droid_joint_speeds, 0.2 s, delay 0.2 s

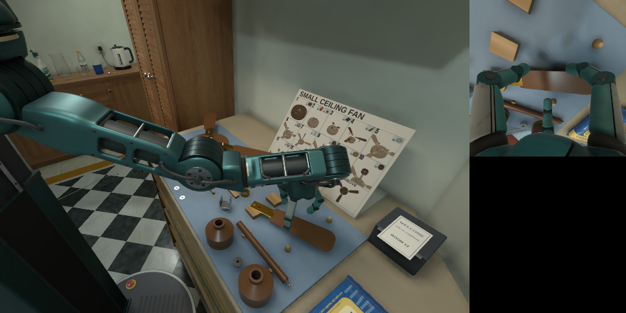R joints 3 58 38 41 -112 69, 628 48 60, 4 6 -100, 46 -89 -3, 79, tips 0 -43 153, 37 21 153, -50 29 153. Torso joints 662. Base. Camera 441 -378 566, 3 81 -58, 100 -6 -2

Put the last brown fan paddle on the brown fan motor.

[0.00, -0.01, 0.02, 0.00, -0.01, 0.01, 0.47, 0.000, 0.000, 0.000, 0.000, 0.000, 0.000, 0.000, 0.000, 0.000, 0.000, 0.000, 0.000, 0.00]
